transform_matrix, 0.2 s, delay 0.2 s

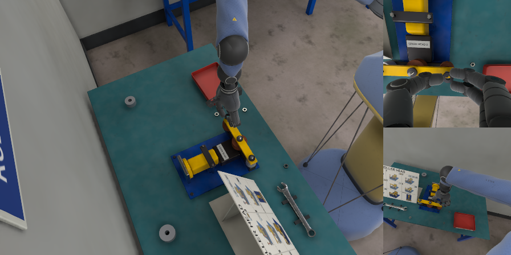R 630 -245 137, 1 0 -100, 4 -100 0, 12, tips 0 -18 159, 15 14 160, -15 18 160. Base. Camera 909 352 1182, -11 -50 -86, -93 35 -8
matrix: 0.999 0.043 0.005 0.630 0.043 -0.999 0.004 -0.245 0.005 -0.004 -1.000 0.137; gripper: 0.012; thumb: 0.000 -0.018 0.159; index: 0.015 0.014 0.160; middle: -0.015 0.018 0.160
base: 0.000 0.000 0.000

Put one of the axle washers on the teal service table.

matrix: 0.877 -0.480 0.000 0.668 -0.480 -0.877 0.000 -0.280 0.000 0.000 -1.000 0.143; gripper: 0.000; thumb: 0.000 -0.016 0.157; index: 0.015 0.013 0.159; middle: -0.015 0.014 0.158
